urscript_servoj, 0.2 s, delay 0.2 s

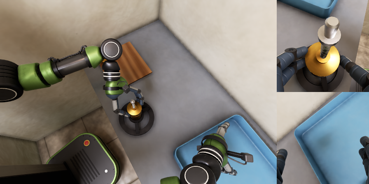R joints 24 8 90 44 -48 84, 656 -432 972, 57 -36 -74, -69 -69 -20, 126, tips 0 -75 146, 12 74 147, -12 74 147. L joints -19 22 69 53 -111 21, 518 -106 944, 8 -67 -74, -99 -11 0, 52, tips 0 35 144, 12 -34 146, -12 -34 146. Torso joints 734. Base. Camera 428 -285 1522, 24 34 -91, 75 -66 -5
servoj([0.4251, 0.1420, 1.5759, 0.7717, -0.8418, 1.4747]) # right
rq_move(0) # right
set_thumb([0.000, -0.075, 0.146]) # right
set_index([0.012, 0.074, 0.147]) # right
set_middle([-0.012, 0.074, 0.147]) # right
servoj([-0.3323, 0.3770, 1.2123, 0.9242, -1.9445, 0.3627]) # left
rq_move(149) # left
set_thumb([0.000, 0.035, 0.144]) # left
set_index([0.012, -0.034, 0.146]) # left
set_middle([-0.012, -0.034, 0.146]) # left
set_torso([0.734])
set_base([0.000, 0.000, 0.0000])

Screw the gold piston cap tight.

servoj([0.4265, 0.1409, 1.5780, 0.7731, -0.8431, 1.4738]) # right
servoj([-0.3357, 0.3931, 1.1887, 0.9149, -1.9603, 0.3484]) # left
rq_move(180) # left
set_thumb([0.000, 0.022, 0.141]) # left
set_index([0.012, -0.023, 0.144]) # left
set_middle([-0.012, -0.024, 0.144]) # left
set_base([0.000, 0.000, -0.0003])
